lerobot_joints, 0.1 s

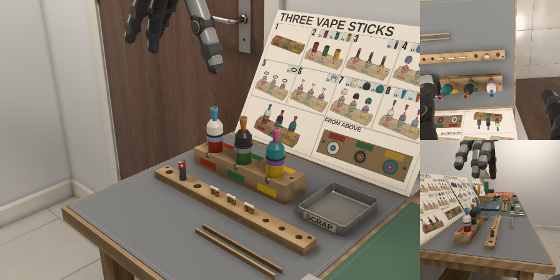R joints -7 21 25 110 -11 51 -53, 587 272 254, 0 0 -100, 0 100 0, 152, tips 0 -93 176, 30 121 160, 0 90 178, -30 121 160. Torso joints 499. Camera 145 -393 448, 54 73 -42, 79 -61 -3
{"j1.pos": -7.0, "j2.pos": 21.5, "j3.pos": 24.8, "j4.pos": 109.7, "j5.pos": -11.4, "j6.pos": 51.1, "j7.pos": -52.5, "grip.pos": 100, "thumb_x.pos": 0.0, "thumb_y.pos": -92.9, "thumb_z.pos": 175.8, "index_x.pos": 30.3, "index_y.pos": 121.3, "index_z.pos": 159.8, "middle_x.pos": 0.0, "middle_y.pos": 90.1, "middle_z.pos": 178.2, "ring_x.pos": -30.3, "ring_y.pos": 121.3, "ring_z.pos": 159.8, "t1.pos": 499.0}

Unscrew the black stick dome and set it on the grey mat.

{"j1.pos": -7.0, "j2.pos": 21.5, "j3.pos": 24.8, "j4.pos": 109.7, "j5.pos": -11.5, "j6.pos": 51.1, "j7.pos": -52.5, "grip.pos": 100, "thumb_x.pos": 0.0, "thumb_y.pos": -92.3, "thumb_z.pos": 176.1, "index_x.pos": 30.3, "index_y.pos": 125.2, "index_z.pos": 157.2, "middle_x.pos": 0.0, "middle_y.pos": 90.1, "middle_z.pos": 178.2, "ring_x.pos": -30.3, "ring_y.pos": 125.2, "ring_z.pos": 157.2, "t1.pos": 499.0}
